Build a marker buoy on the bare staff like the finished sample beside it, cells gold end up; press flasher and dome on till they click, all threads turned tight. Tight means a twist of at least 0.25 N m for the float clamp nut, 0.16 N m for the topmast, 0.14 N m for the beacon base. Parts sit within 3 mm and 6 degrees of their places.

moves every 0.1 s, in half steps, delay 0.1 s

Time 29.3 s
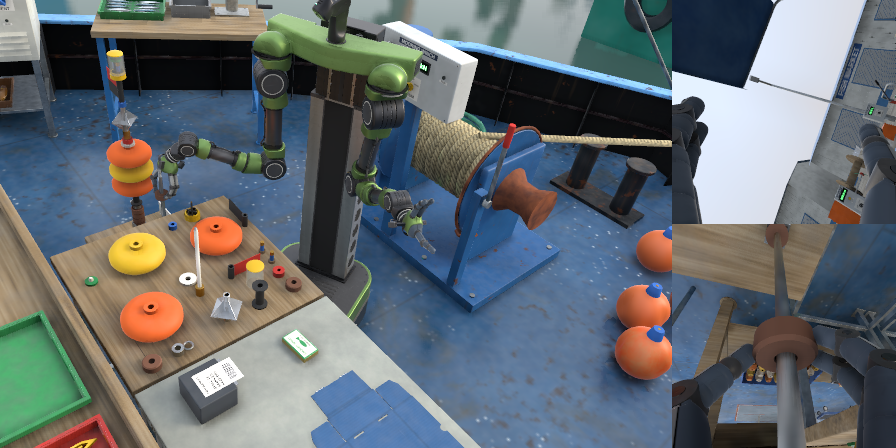C539 R364857713481591463587498450044t500469644i512531647m488530646e471828741 L599772588525442423518581444126t500575645i512426647m488426647e558826715

R502642502
R502642502
R502642502
R502640502
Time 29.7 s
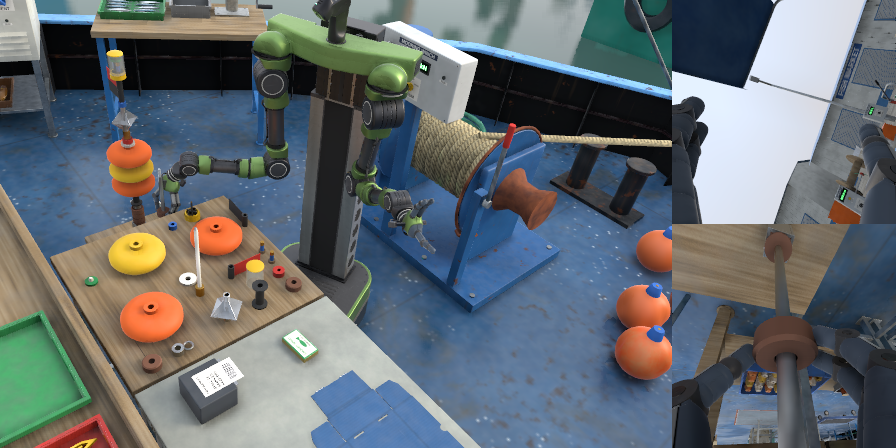C539 R364879713481591463587498450044t500469644i512531646m488530646e474828742 L599772588525442423518581444126t500575645i512426647m488426647e558826715

R502640502
R502640502
R502640502
R502636500t500534488i500469488
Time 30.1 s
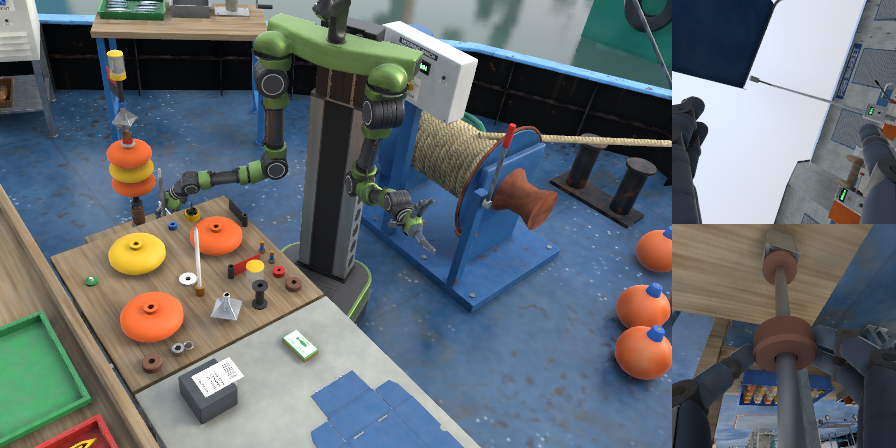C539 R364904713481591463587498450044t500469644i512531646m488530646e470828741 L599772588525442423518581444126t500575645i512426647m488426647e558826715

R502628500
R502608500
R502588502
R502564502
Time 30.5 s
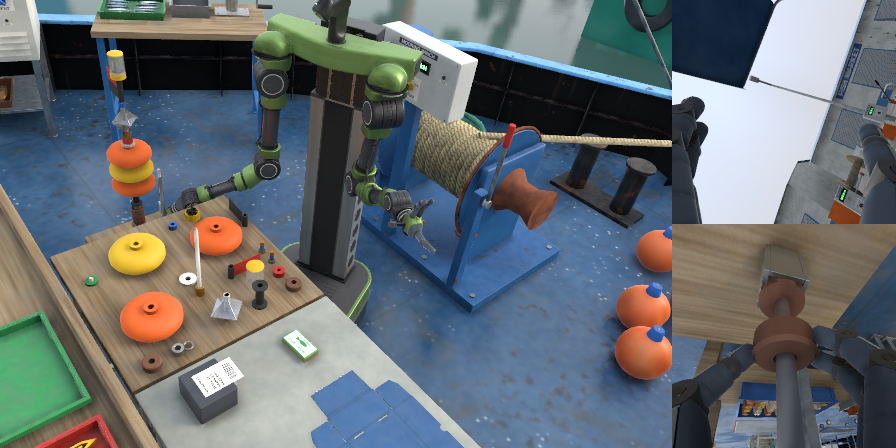C539 R364922713481591463587498450044t500469645i512530646m488530646e464829740 L599772588525442423518581444126t500575645i512426647m488426647e558826715

R502546502
R500528502
hold
hold
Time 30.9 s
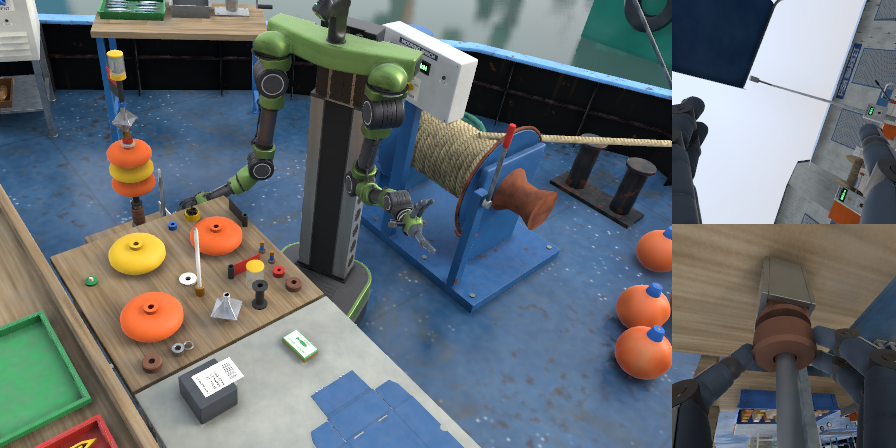C539 R364931713480591463587498450044t500469645i512530646m488529646e457828738 L599772588525442423518581444126t500575645i512426647m488426647e558826715

hold
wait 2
R500498502t500518496i500484496m500485496
Rt500499500i500499500m500499500
Rt500499500i500501500m500501500
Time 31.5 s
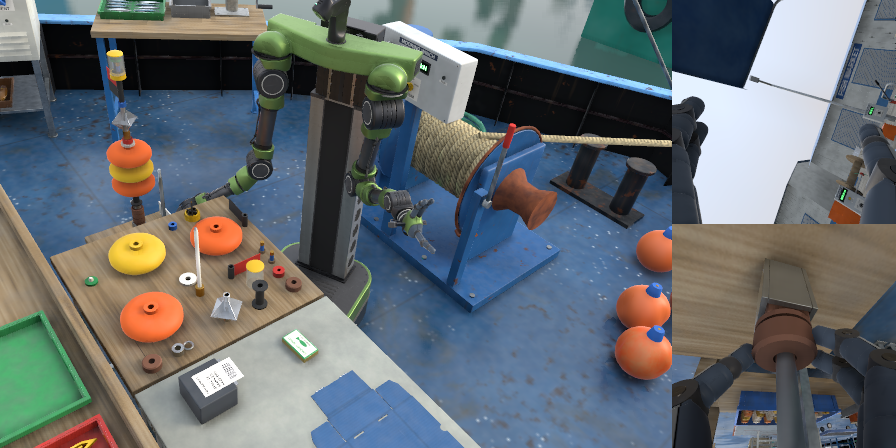C539 R364932713480591464587499450046t500468645i512531646m488530646e457828738 L599772588525442423518581444126t500575645i512426647m488426647e558826715

Rt500498500i500503500m500503500
R500496500498500500500t500497500i500503500m500503500
Rt500492500i500507500m500508500
R502498500i500508500m500509500
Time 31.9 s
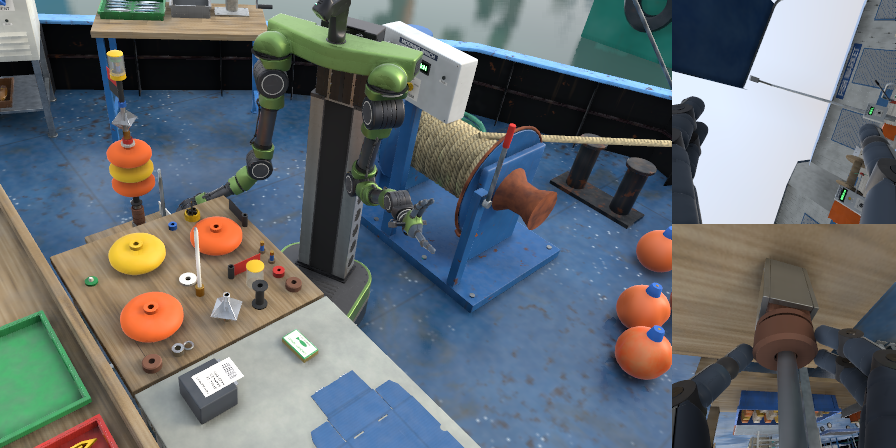C539 R364932713480591463587498450052t500465645i512534647m488534647e457828738 L599772588525442423518581444126t500575645i512426647m488426647e558826715

Ri500506500m500507500
Rm500503500
hold
R504494504
R507484513
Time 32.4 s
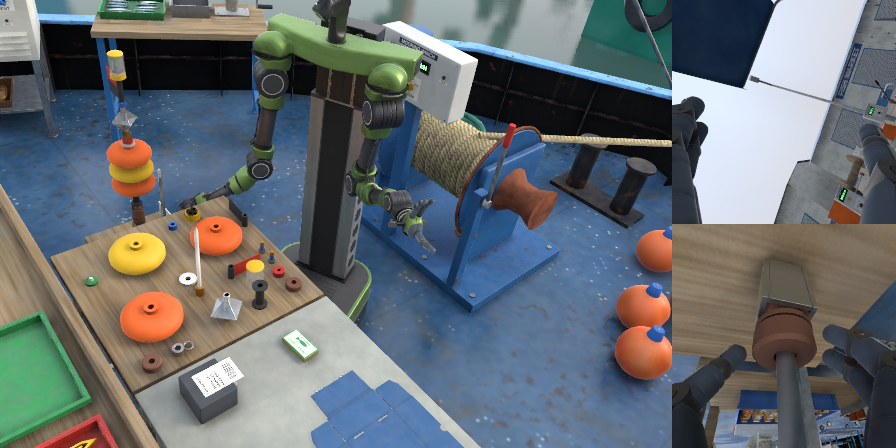C539 R364932713481591463587498450065t500459645i512541647m488541647e457828738 L599772588525442423518581444126t500575645i512426647m488426647e558826716

R510476519
R514468523
R516466525
R516466525
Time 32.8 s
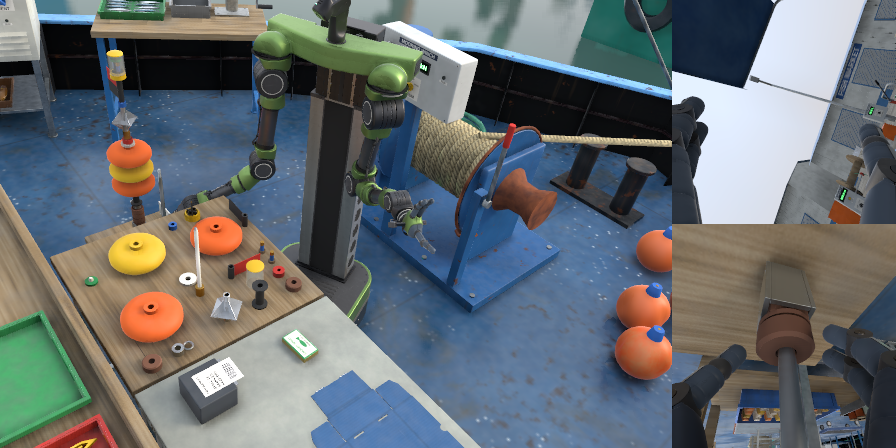C539 R365929715481591463587498450065t500458645i512541647m488541647e461828739 L599772588525442423518581444126t500575645i512426647m488426647e558826715

R516466525
R516466525
R518464528
R519458532
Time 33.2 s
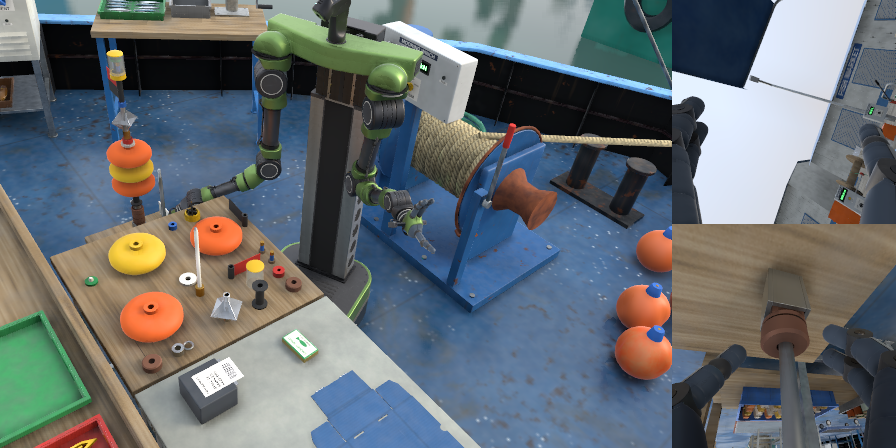C539 R367924719481591463587498450065t500458645i512541647m488541647e467829740 L599772588525442423518581444126t500575645i512426647m488426647e558826715

R525442540
R530418549
R531392553
R530366549
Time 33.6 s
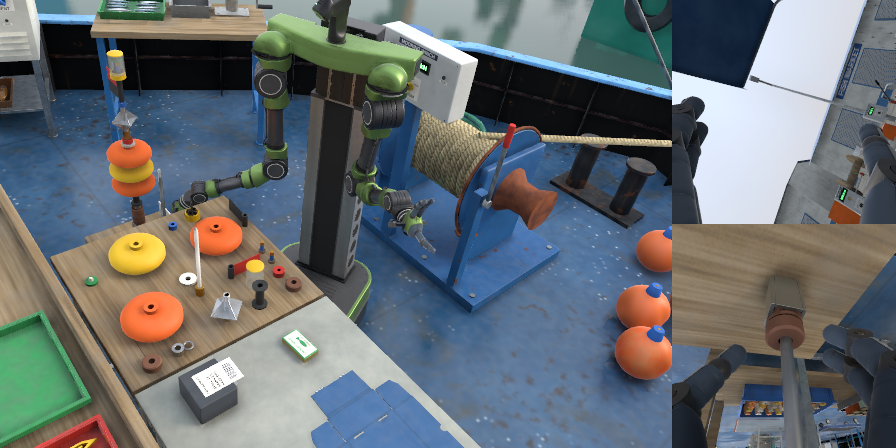C539 R371914726481591463586498450065t500458645i512541647m488541647e477828741 L599772588525441423518581444126t500575645i512426647m488426647e558826715

R523346536
R515334517500498500500
R500330498
R488330479
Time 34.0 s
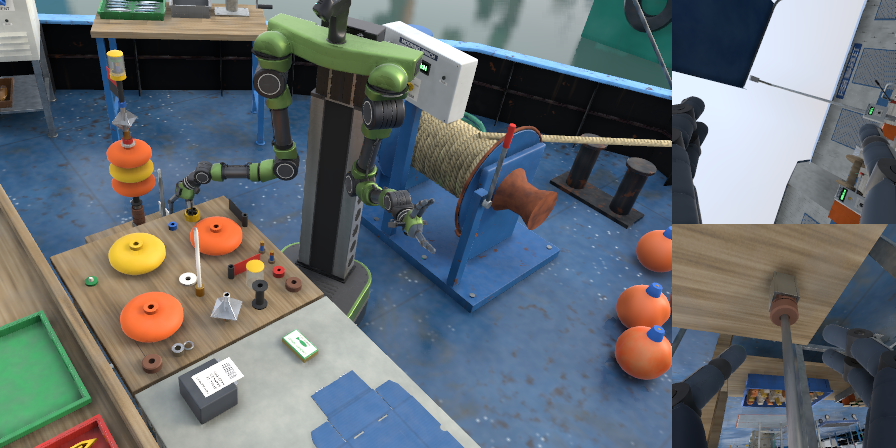C539 R374894731480591463587498450065t500458645i512541647m488541647e485827740 L599772588525441423518581444126t500575645i512426647m488426647e558826715

R477332460
R471336447500500500500
R464342433
R456348424
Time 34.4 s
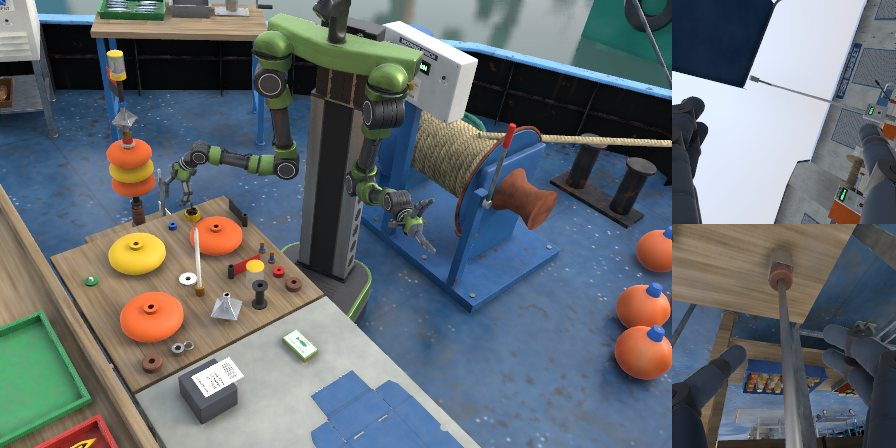C539 R372869726480591463587499450065t500458645i512541647m488541647e483827741 L599772588525442423518581444126t500575645i512426647m488426647e558826715

R451354415
R450358411
R448360407
R448360405498500502500
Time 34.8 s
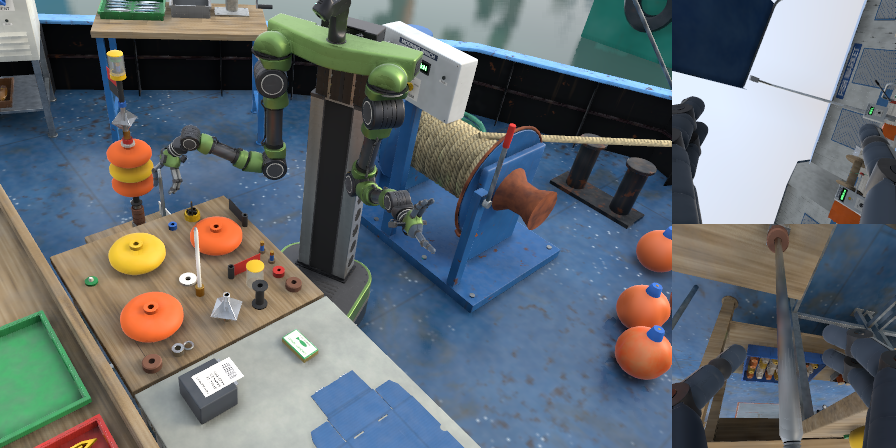C539 R365846714480591463587499450065t500458645i512541647m488541647e469828741 L599772588525442423518581444126t500575645i512426647m488426647e558826715

R448362401
R451364399
R453366393
R455370390498502500500
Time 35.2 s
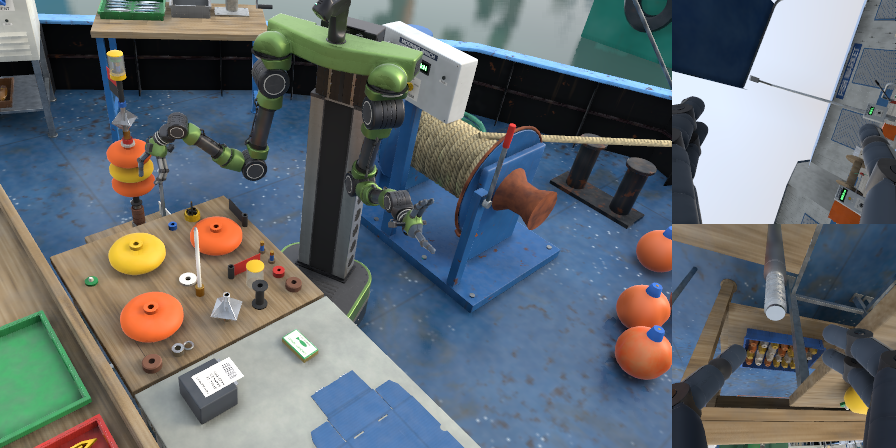C539 R356823697479591463587499450065t500458645i512541647m488541647e442825731 L599772588525442423518581444126t500575645i512426647m488426647e558826715

R460378384
R465388376496502502500
R472400367
R479416356496502504500
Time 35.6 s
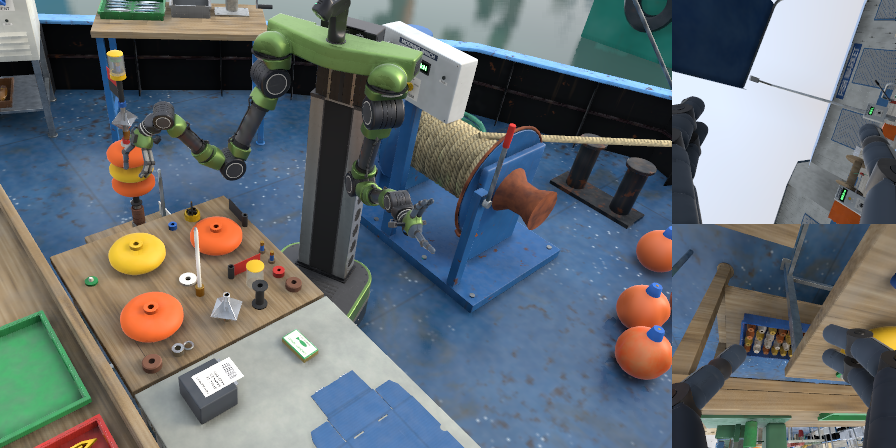C539 R350807681479590463586499449065t500458645i512541647m488541647e429819721 L599772588525442423518581444126t500575645i512426647m488426647e558826715

R487428350
R495436351
R506442362500500502500
R519448375502498500500
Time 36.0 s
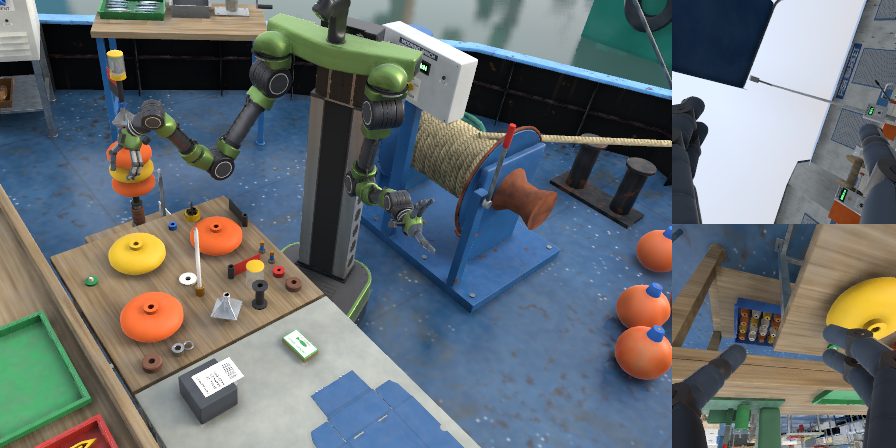C539 R347795659478590462586499449065t500458645i512541647m488541647e420809706 L599772588525442423518581444126t500575645i512426647m488426647e558825716

R529456394504498500500
R534464415
R530474438502498498500
R519484464
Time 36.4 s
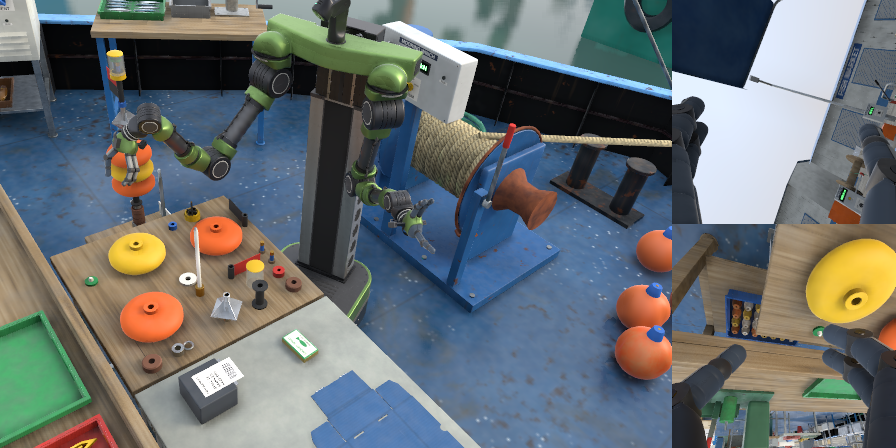C539 R350788641478590463586500449065t500458645i512541647m488541647e419801694 L599772588525442423518581444126t500575645i512426647m488426647e558825716

hold
R504496496500500500500
hold
hold
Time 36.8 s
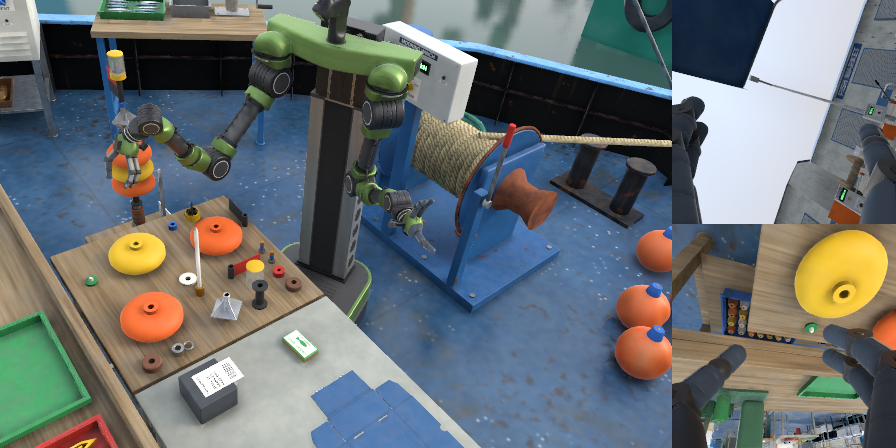C539 R352786637479591463586500450065t500458645i512541647m488541647e419799690 L599772588525442423518581444126t500575645i512426647m488426647e558825716

hold
hold
hold
R500500502
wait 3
B501500501
B506502508
B515507522
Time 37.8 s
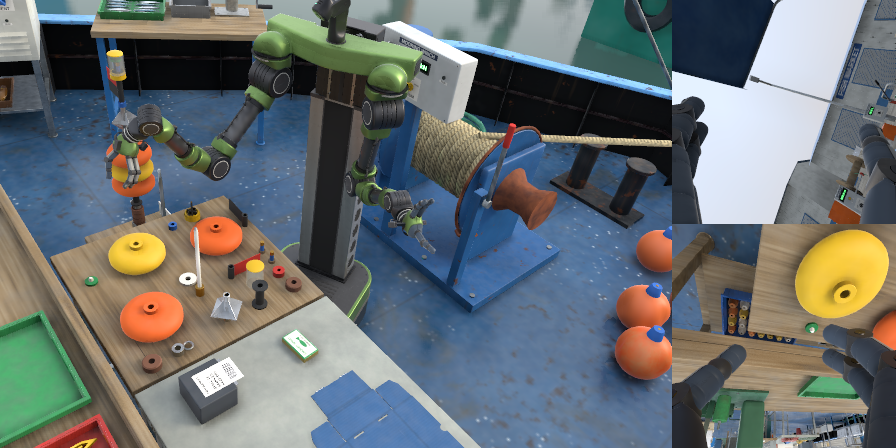C539 R352786636479591463586500450065t500458645i512541647m488541647e419799689 L599772588525441423518581444126t500575645i512426647m488426647e558825715

B526512539
B536517554
B543521564
B547523571
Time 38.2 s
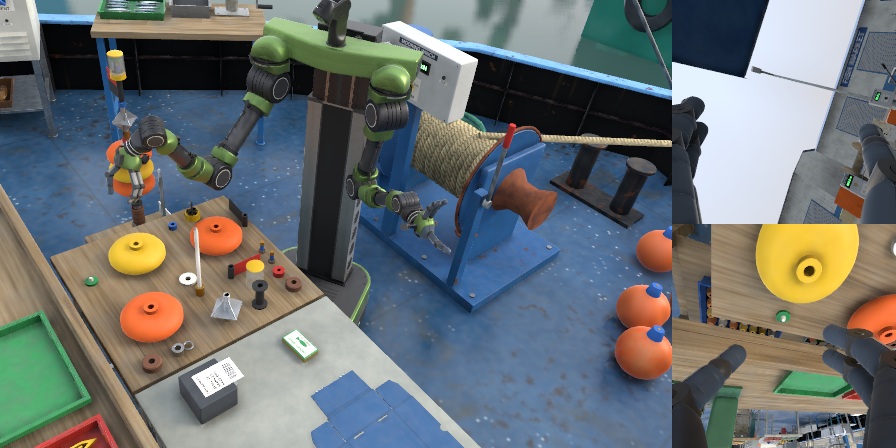C539 R363786610483590461591500459065t500458645i512541647m488541647e424799670 L613771587532441426524581446126t500575645i512426647m488426647e560826708

B548523573
B547523571
B543521564
B536517555
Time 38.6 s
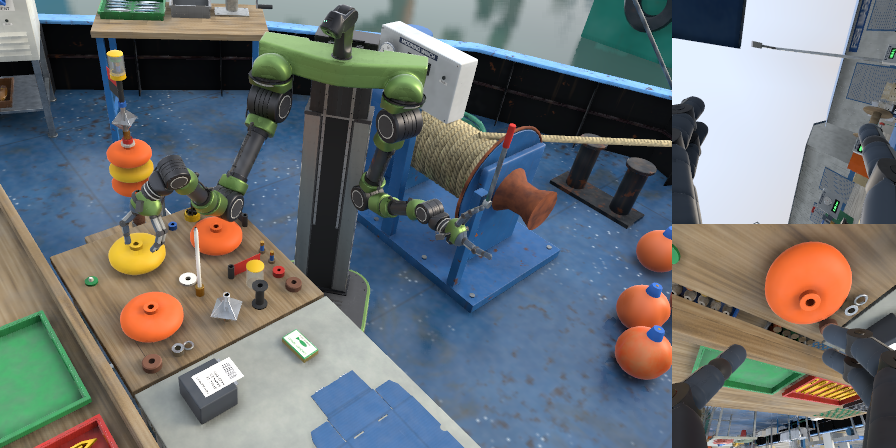C539 R397787551492591459598500481065t500458645i512541647m488541647e445799620 L647772585549442435535581453126t500575645i512426647m488426647e567825691

B527512542
B516508526
hold
hold
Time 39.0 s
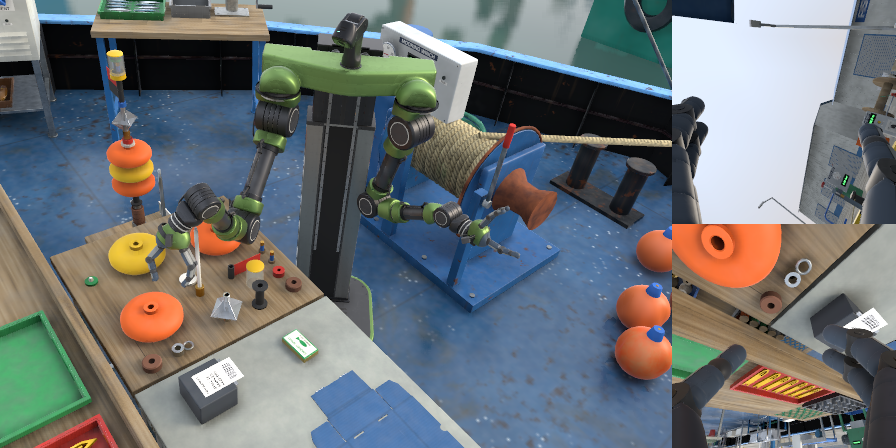C539 R418787527496591458600500491065t500458645i512541647m488541647e455799605 L662772588555442440540581457126t500575645i512426647m488426647e570825687

hold
hold
hold
hold
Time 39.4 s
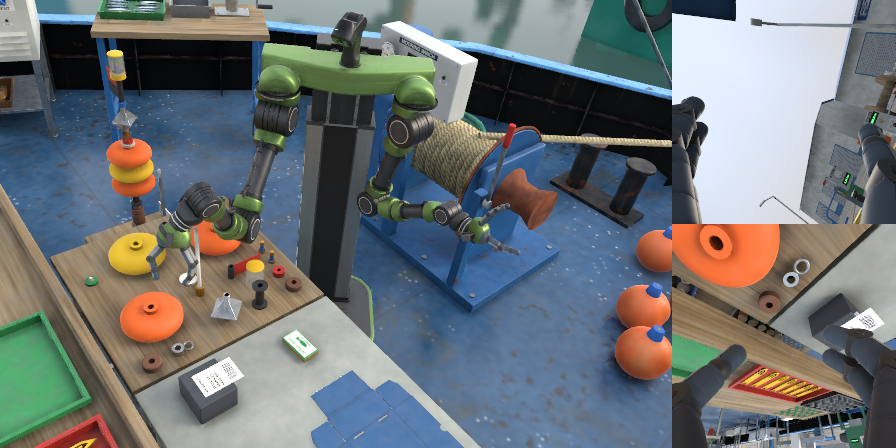C539 R417786529496591458600500491065t500458645i512541647m488541647e455799605 L662771590555441441540581457126t500575645i512426647m488426647e570825687

hold
hold
hold
hold
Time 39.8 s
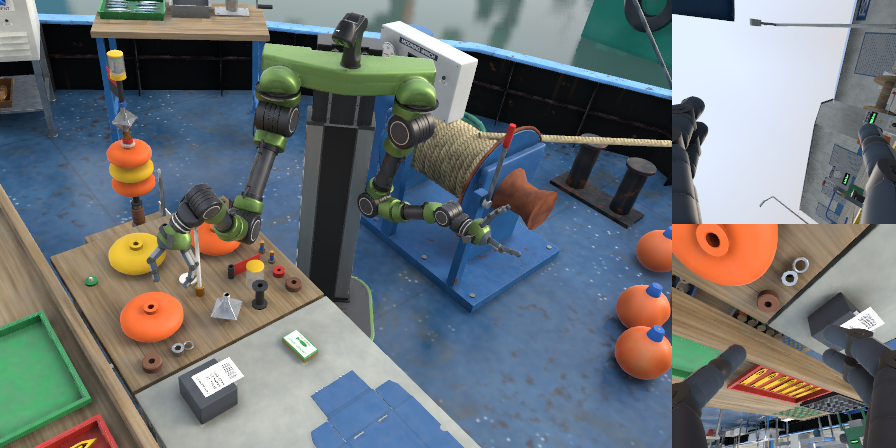C539 R418786528496591458600500491065t500458645i512541647m488541647e455799605 L662772589555442441540581457126t500575645i512426647m488426647e570825687

hold
R495528486500508500500
R489558471498518500500
R480596450498528500500
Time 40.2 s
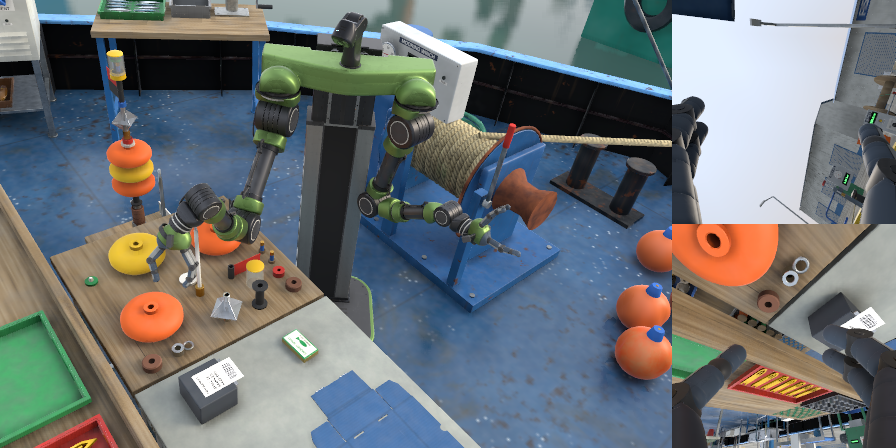C539 R418787528496591458600500490065t500458645i512541647m488541647e455799605 L662772589555442441540581457126t500575645i512426647m488426647e570825687

R476620436496534502500
R474634431498534502500
R474638431500532502500
R475630440500528500500
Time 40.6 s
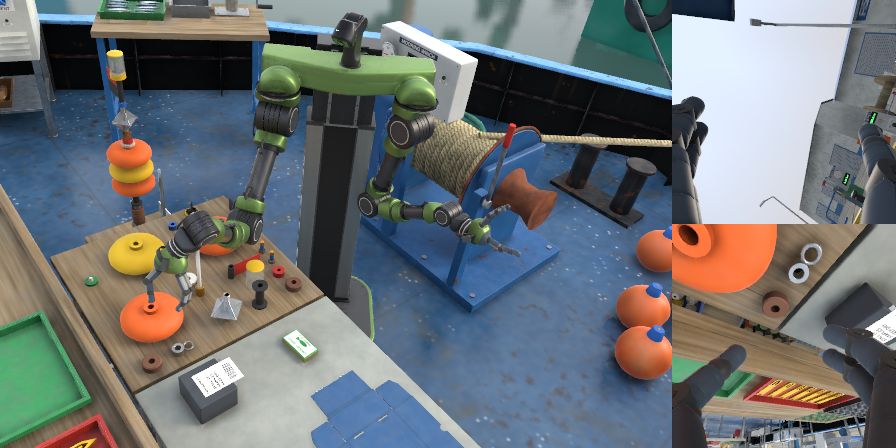C539 R414806517488590459596500473065t500458645i512541647m488541647e458801606 L662772589555442440540581457126t500575645i512426647m488426647e570825687

R478618448500526500500
R482598458500520500500
R487576467500516500500
R492548479500510500500
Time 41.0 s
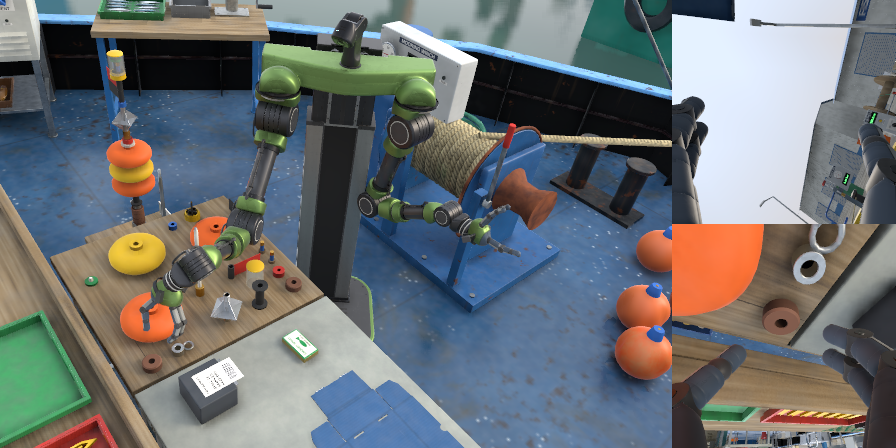C539 R410822510484591461592500461065t500458645i512541647m488541647e458799604 L662772589555442440540581457126t500575645i512426647m488426647e570825687

hold
hold
hold
hold
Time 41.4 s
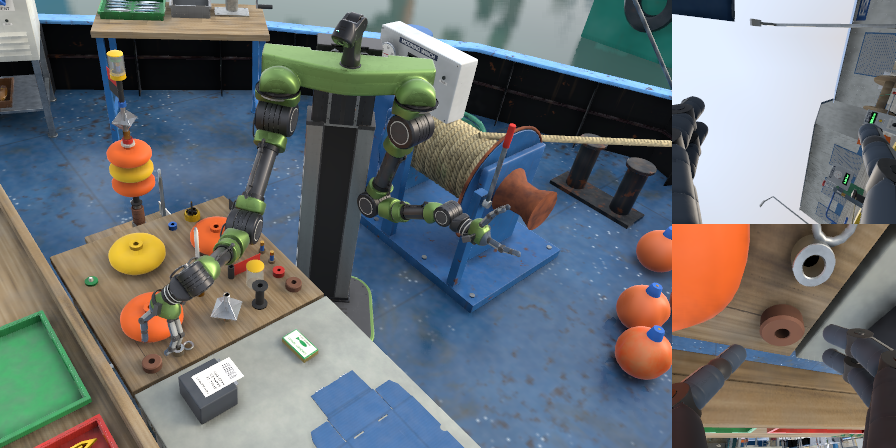C539 R409829507482591462590500457065t500458645i512541647m488541647e458797602 L662772589555442441540581457126t500575645i512426647m488426647e570825687

hold
R496510496
R493524491
R487534487
R487540485
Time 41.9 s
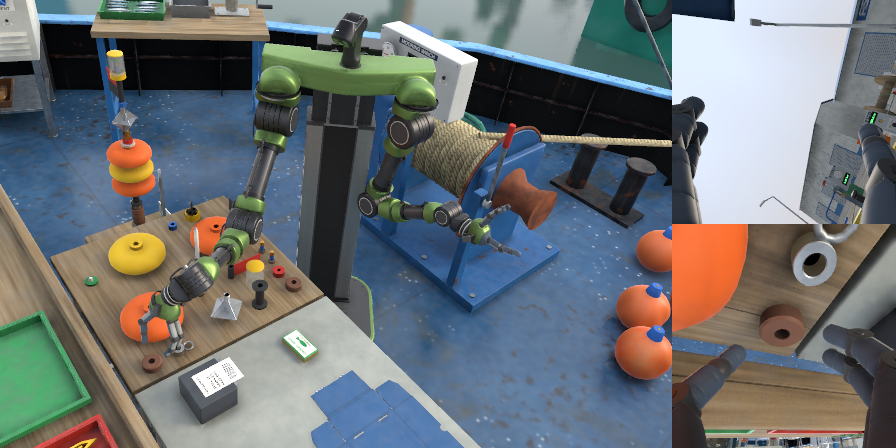C539 R409831506482591462590500457065t500458645i512541647m488541647e457796601 L662772589555442441540581457126t500575645i512426647m488426647e570825687

R487540483
R489538485
R491532487
R493526489
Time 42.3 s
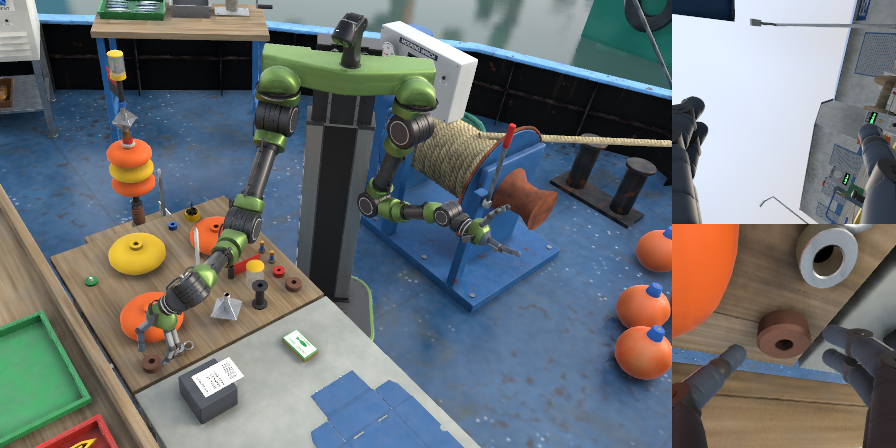C539 R407836503482591462590500457065t500458645i512541647m488541647e456794600 L662772589555442441540581457126t500575645i512426647m488426647e570825687

R495522492
R497516494
R498510498500502500500
hold
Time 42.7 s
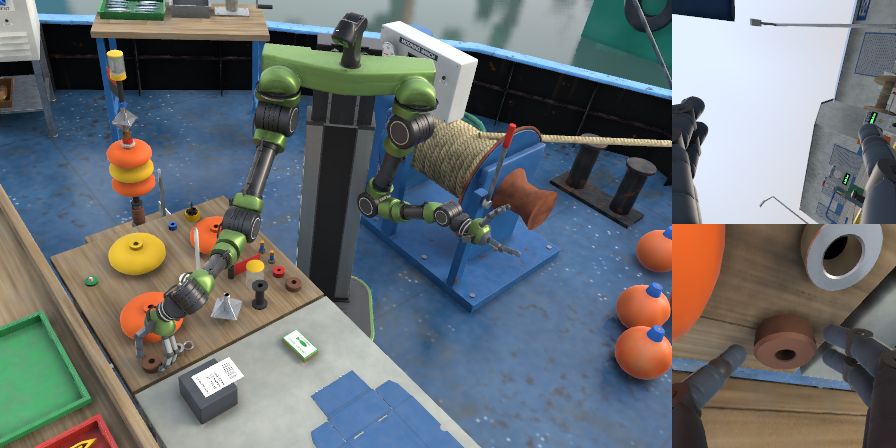C539 R406841502482591462590500457065t500458645i512541647m488541647e456792598 L662772589555442441540581457126t500575645i512426647m488426647e570825687

hold
Rt500504500i500496500m500496500
Rt500505500i500495500m500495500
Ri500495500m500495500
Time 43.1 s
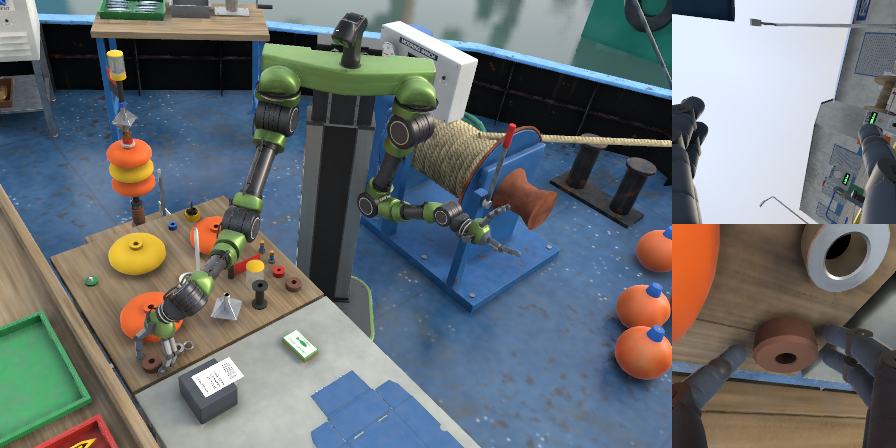C539 R406841501482591462590500457064t500459645i512540647m488540647e456792598 L662772589555442441540581457126t500575645i512426647m488426647e570825687

Rt500505500i500495500m500495500
Rt500505500i500495500m500495500
Rt500505500i500495500m500495500
Rt500505500i500495500m500495500
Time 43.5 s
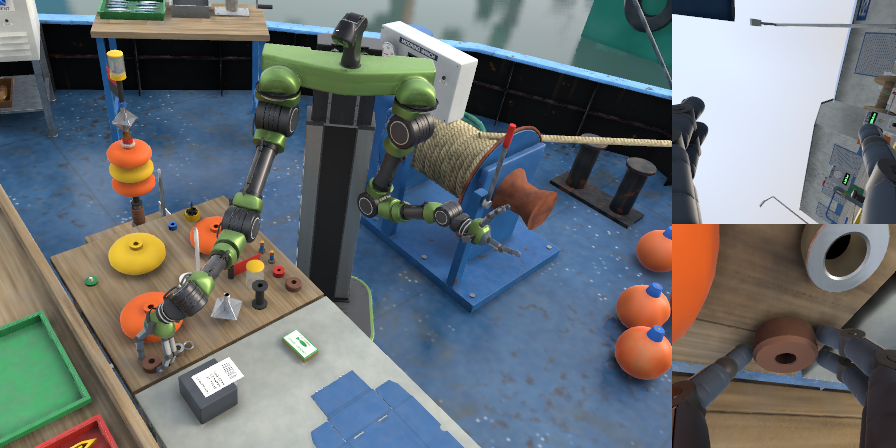C539 R406841501482591462590500457051t500466645i512534647m488534647e456792598 L662772589555442441540581457126t500575645i512426647m488426647e570825687

Rt500499500i500499500m500495500
Rt500513497i500490498m500490498
Rt500527491i500479494m500480494
R500498502t500537484i500471490m500472490
Ri500472491
Rt500536485i500471491m500471490
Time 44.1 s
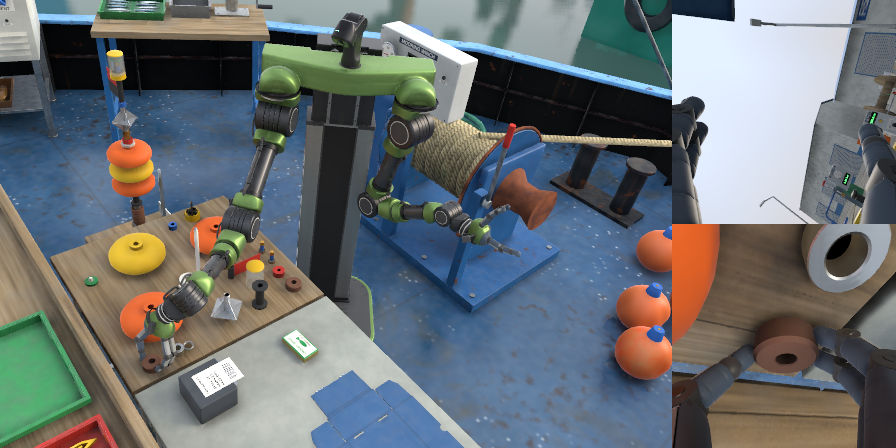C539 R406841501482591462590500457045t500469644i512531646m488531646e456792598 L662772589555442441540581457126t500575645i512426647m488426647e570825687

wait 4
R502496500
hold
hold
hold
R502496502
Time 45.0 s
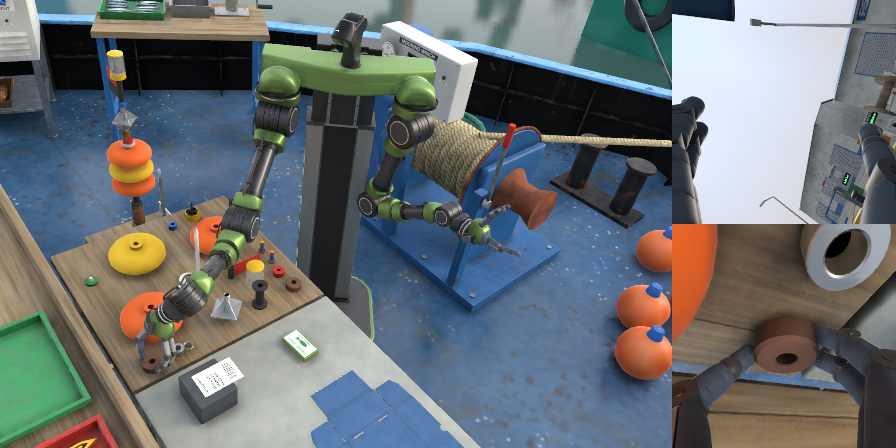C539 R406841501482591462590500457044t500470644i512531646m488531646e456791598 L662772589555442441540581457126t500575645i512426647m488426647e570825687

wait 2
R502482502
R502464502
R502442502498502502500
R502420502498504500500
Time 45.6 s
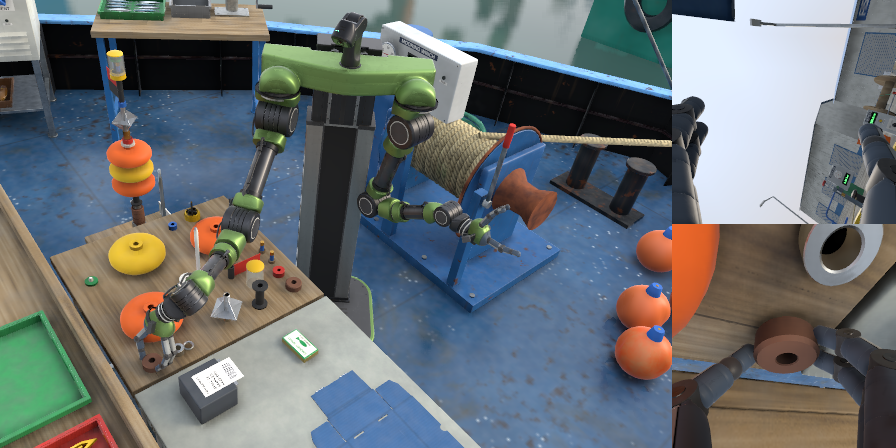C539 R406839501482591462590500457044t500470644i512531646m488531646e456791598 L662772589555442440540581457126t500575645i512426647m488426647e570825687

R502394504500506500500
R502368504500508500500
R502346502500508500500
R504334502
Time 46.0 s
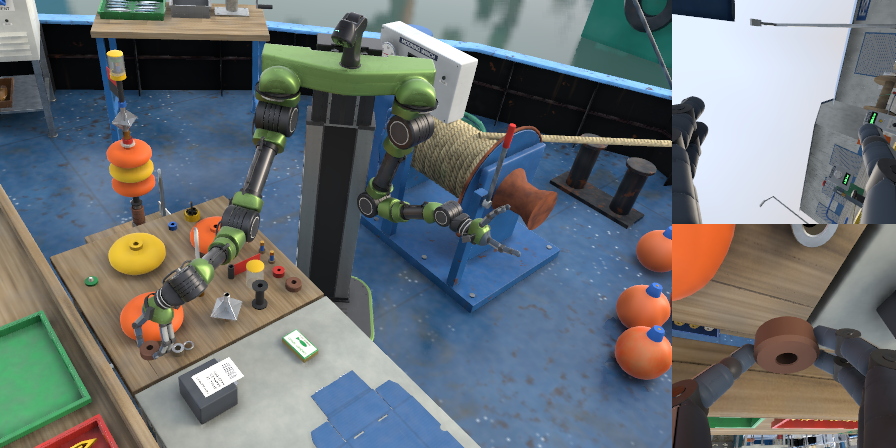C539 R406824501481591462589500454044t500470644i512531646m488531646e456790596 L662772589555441441540581457126t500575645i512426647m488426647e570825687

R504332502
R506336503500498500500
R504348502500494500500
R504364502500490500500
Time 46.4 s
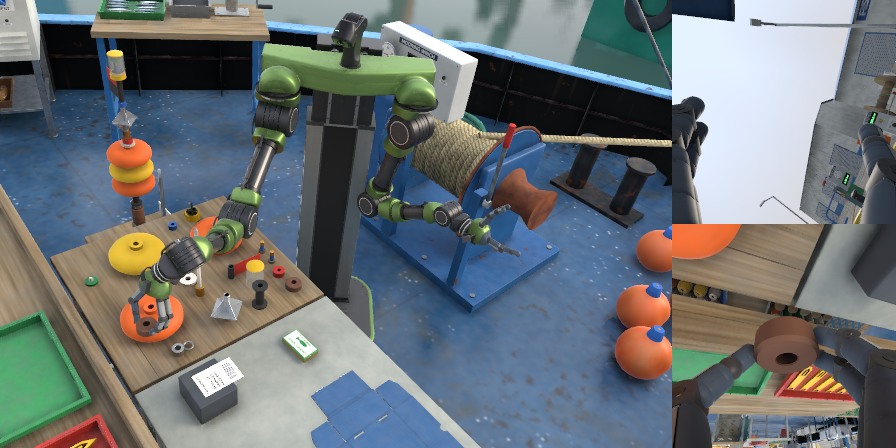C539 R406799501480591463588500453044t500470644i512531646m488531646e454782592 L662772589555441441540581457126t500575645i512426647m488426647e570825687

R500388504500490500500
R497410506
R497442506
hold
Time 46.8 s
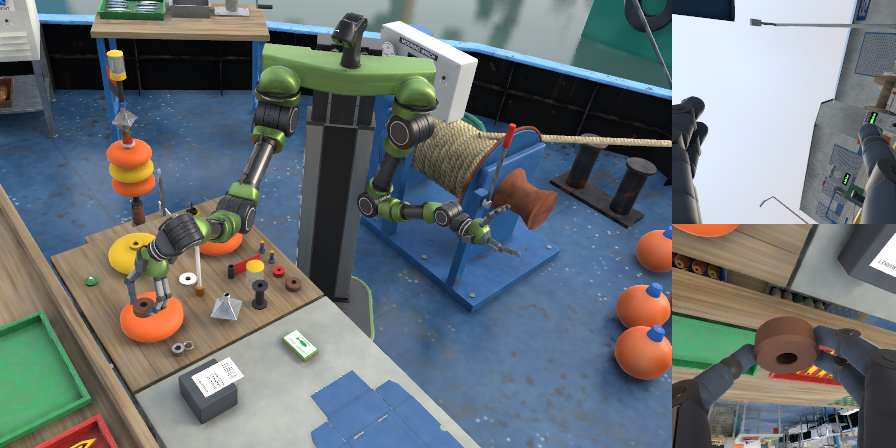C539 R406783501482591462590500457044t500470644i512531646m488531646e453774588 L662772589555442441540581457126t500575645i512426647m488426647e570825687

hold
hold
hold
Rt500534486i500470490m500470490
B499500499
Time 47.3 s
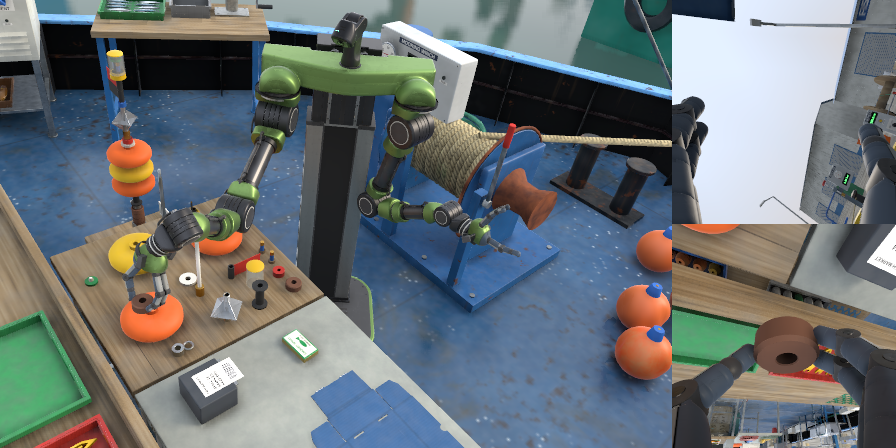C539 R406780501482591462590500457044t500470644i512531646m488531646e452773587 L662772589555442441540581457126t500575645i512426647m488426647e570825687

B493499493
B481499480
B467498465
B455498451
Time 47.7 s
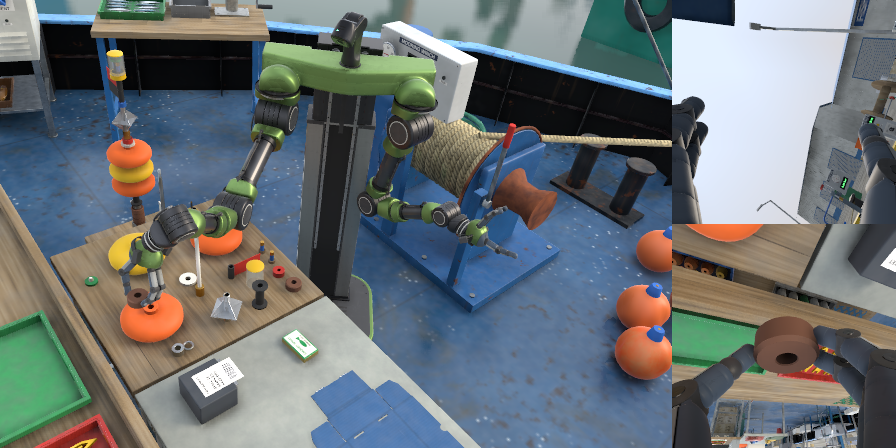C539 R399781509480591463589500454044t500469644i512531646m488531646e450773592 L658773587553442438538581456126t500575645i512426647m488426647e570825689

B445498442
B438498435
B435498431
B437498431
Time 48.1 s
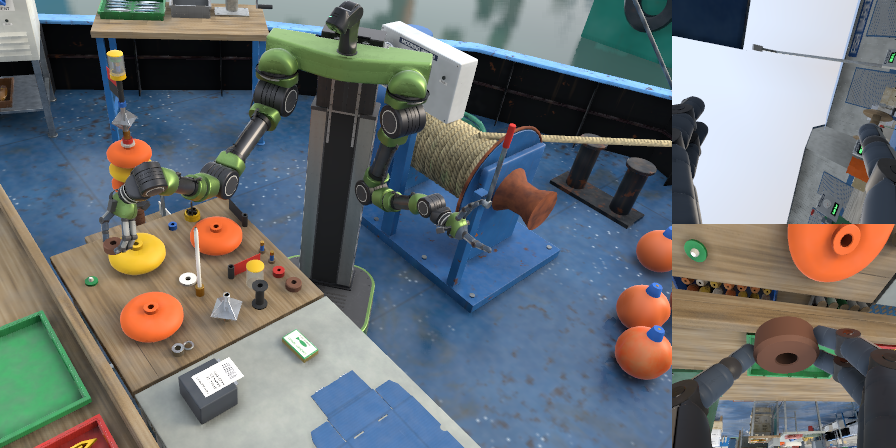C539 R369780560474591466579500439044t500469644i512531646m488531646e435773628 L638771592542441430530581450126t500575645i512426647m488426647e569825705

B441499435
B447498443
B456498453
B468498466
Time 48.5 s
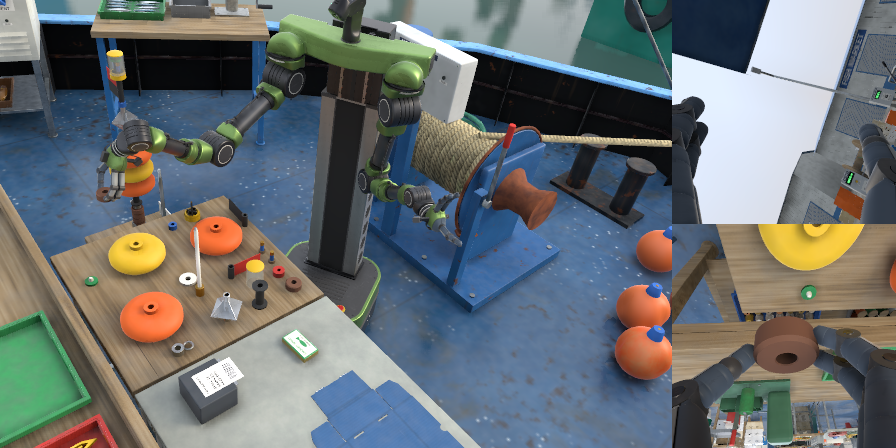C539 R348780621468591472566500425044t500469644i512531646m488531646e425772680 L618772600527441424520581445126t500575645i512426647m488426647e572826725

B482499480
hold
hold
hold
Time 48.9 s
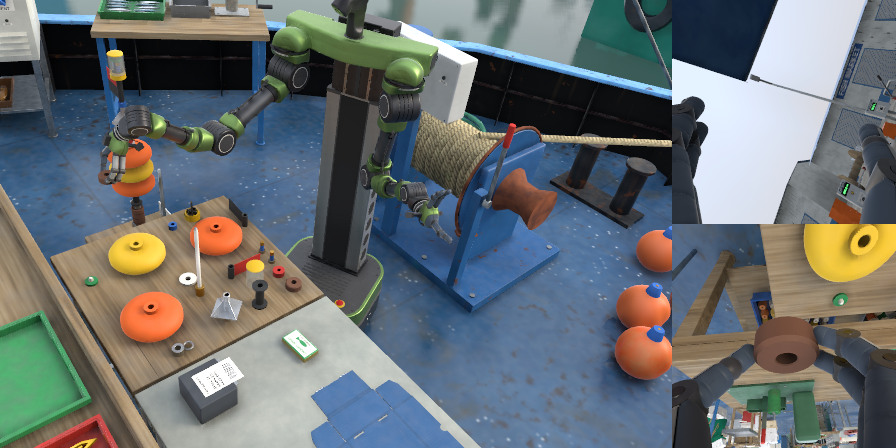C539 R345780632467590473563500423044t500469644i512531646m488531646e424772689 L614772601524441423518581444126t500575645i512426647m488426647e573826729

hold
hold
hold
hold
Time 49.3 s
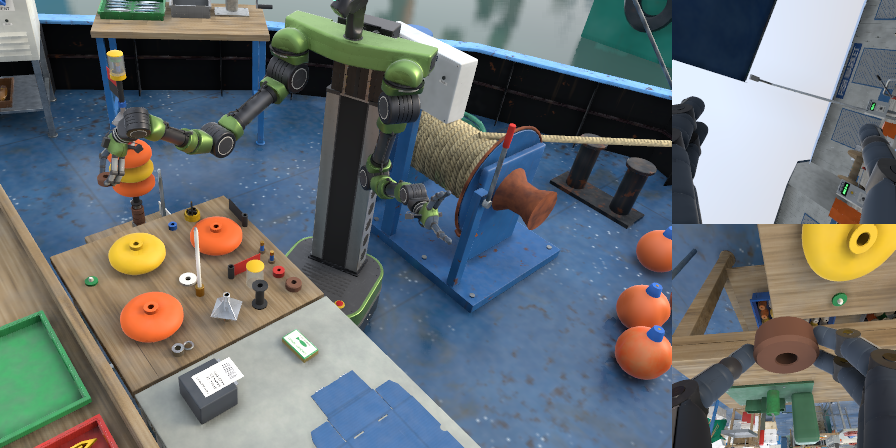C539 R345780631467591473563500423044t500469644i512531646m488531646e424773689 L614772601525441423518581444126t500575645i512426647m488426647e573825729

hold
hold
hold
hold
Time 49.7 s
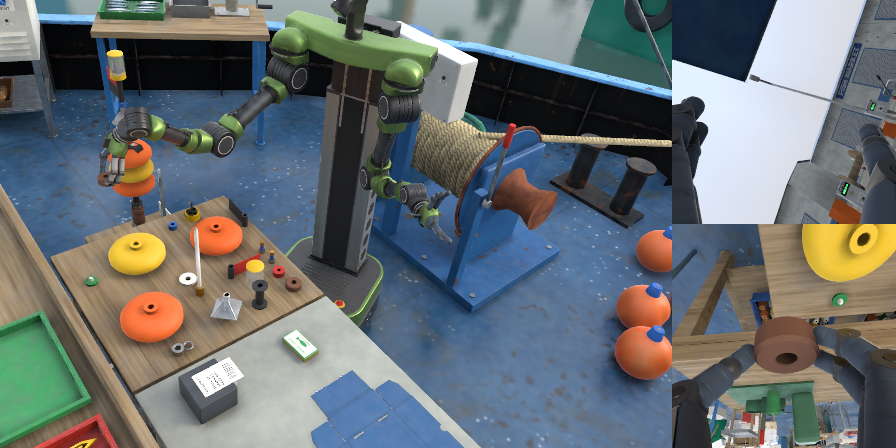C539 R345780631467591473563500423044t500469644i512531646m488531646e424773689 L614772600524442423518581444126t500575645i512426647m488426647e573825729

R511506535500498500500
R518520568500494500500
R527538607500490500500
R534548634500486500500
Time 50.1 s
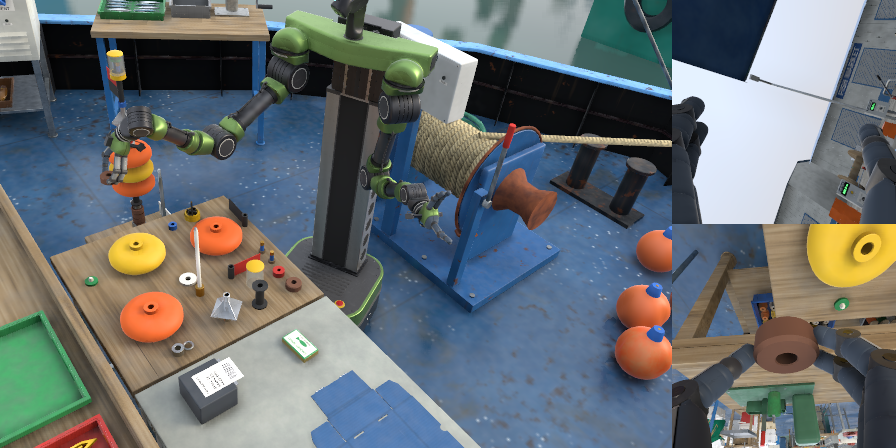C539 R346782636468591473565500424044t500469644i512531646m488531646e424776691 L614772600525442423518581444126t500575645i512426647m488426647e573825729

R539554652500484500500
R542556660500484500500
R544558662500484500500
R544558662500484500500
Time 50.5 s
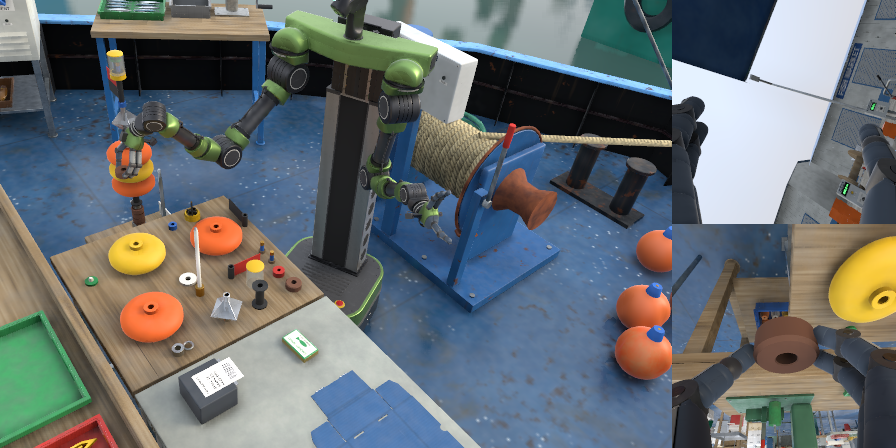C539 R352792661470590469571500430044t500469644i512531646m488531646e429799708 L614772601524441423518581444126t500575645i512426647m488426647e573825729

R544560662502484500500
R544560664502486500500
R544560660502486500500
R542556656500488500500
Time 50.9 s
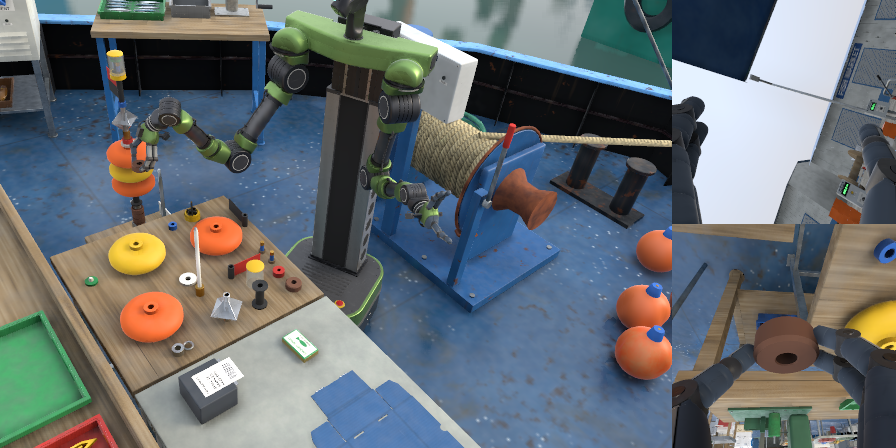C539 R358802686473590467577500436044t500469644i512531646m488531646e437813725 L614772601524441423518581444126t500575645i512426647m488426647e573825728

R540552642500488500500
R535544626500490500500
R529536603500492500500
R521528582502494500500
